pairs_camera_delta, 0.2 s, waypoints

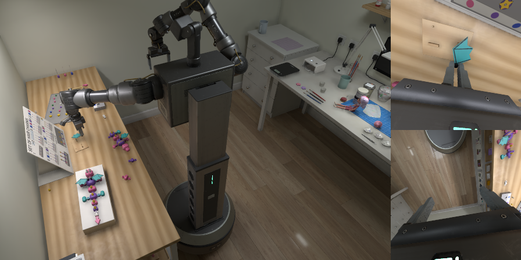R -221 -401 1737, 0 74 68, -89 31 -33, 110. L -735 19 1814, 0 74 68, -54 -57 62, 9. Base. Camera 1299, 0 -73 -68

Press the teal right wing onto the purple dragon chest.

R: position x=+1 y=+0 z=+0 rotation rx=+0.0 ry=+0.0 rz=+0.0 | L: position x=+31 y=-23 z=-29 rotation rx=-0.1 ry=-0.1 rz=-0.3 grip=-9 | base forward=+0 left=+0 turn_left=-0.1
